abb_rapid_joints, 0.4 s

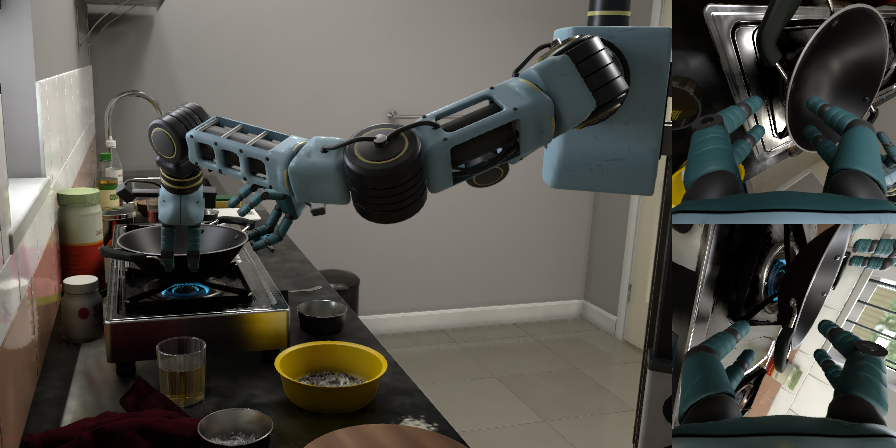R joints 47 15 -53 70 -115 33 139, 648 48 188, 54 70 -46, 4 52 85, 70, tips 19 -43 131, 19 43 131, -19 43 131, -19 -43 131. L joints 56 40 -42 64 -103 77 -50, 634 282 197, 28 -40 -87, 43 -76 49, 44, tips 18 30 131, 19 -30 131, -19 -30 131, -19 31 131. Torso joints 820. Camera 10 1209 493, 36 -91 -22, -93 -37 2
T_ROB_R: MoveAbsJ [46.6,15.3,-52.9,70.4,-115.1,32.9,139.3], vmax, fine, tool0;
T_ROB_R: g_MoveTo 69.9;
T_ROB_R: Set_thumb [18.7,-42.9,131.0];
T_ROB_R: Set_index [18.6,43.2,131.2];
T_ROB_R: Set_middle [-18.6,43.3,131.2];
T_ROB_R: Set_ring [-18.6,-42.6,131.1];
T_ROB_L: MoveAbsJ [55.8,40.2,-41.8,63.9,-103.3,77.3,-50.4], vmax, fine, tool0;
T_ROB_L: g_MoveTo 44.5;
T_ROB_L: Set_thumb [18.4,30.4,130.6];
T_ROB_L: Set_index [18.6,-30.3,131.5];
T_ROB_L: Set_middle [-18.6,-30.3,130.7];
T_ROB_L: Set_ring [-18.6,30.8,131.3];
Set_torso [820.2];

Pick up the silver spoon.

T_ROB_R: MoveAbsJ [47.4,29.5,-55.0,86.8,-113.4,39.6,125.9], vmax, fine, tool0;
T_ROB_R: g_MoveTo 70.5;
T_ROB_R: Set_thumb [18.7,-42.7,130.7];
T_ROB_R: Set_index [18.6,43.6,131.2];
T_ROB_R: Set_middle [-18.6,43.0,130.6];
T_ROB_L: MoveAbsJ [51.4,44.5,-35.4,73.5,-94.9,77.1,-39.9], vmax, fine, tool0;
T_ROB_L: g_MoveTo 44.2;
T_ROB_L: Set_thumb [18.4,30.5,130.3];
T_ROB_L: Set_index [18.6,-30.1,131.5];
T_ROB_L: Set_middle [-18.6,-30.3,130.4];
T_ROB_L: Set_ring [-18.6,30.7,131.4];
